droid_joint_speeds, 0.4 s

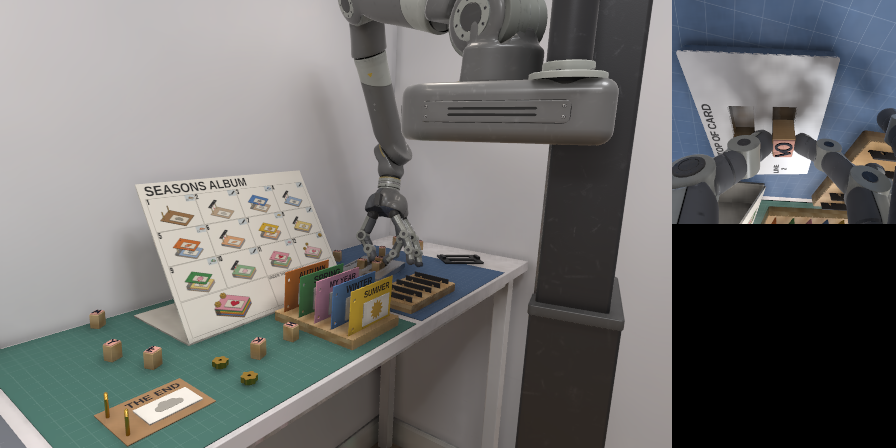R joints 28 68 -26 105 44 52 73, 361 -279 847, -4 34 -94, -100 2 6, 16, tips 0 -22 175, 30 95 176, 0 18 178, -30 95 176. Torso joints 956. Base. Camera -97 837 1176, 46 -87 -20, -88 -47 1

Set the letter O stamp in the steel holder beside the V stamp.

[0.01, 0.03, 0.01, -0.02, 0.02, -0.01, -0.01, 0.99, 0.000, -0.003, 0.001, 0.000, 0.000, 0.000, 0.000, 0.005, 0.002, 0.000, 0.000, 0.000, 0.000, 0.000, 0.000, 0.000]
